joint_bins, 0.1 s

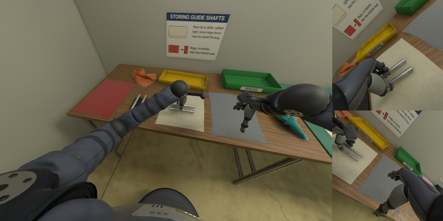R joints 94 64 -85 131 -118 81 -111, 472 -223 1001, 0 0 -100, 100 0 0, 96, tips 15 -12 123, 21 106 124, 4 106 125, -13 107 122, -28 104 102. L joints 52 11 -50 95 19 -95 49, 593 22 897, 0 0 -100, -100 3 0, 23, tips 15 -28 124, 21 -66 125, 4 -66 125, -12 -66 121, -28 -68 109. Torso joints 654. Base. Head 12 48. Camera 127 15 1364, 65 14 -74, 21 -98 0

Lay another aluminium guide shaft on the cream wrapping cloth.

128 129 128 128 128 127 128 255 128 128 128 128 128 128 128 128 128 128 128 128 128 128 128 127 136 131 131 139 136 113 61 128 128 128 128 128 128 128 128 128 128 128 128 128 128 128 128 128 128 128 128 128
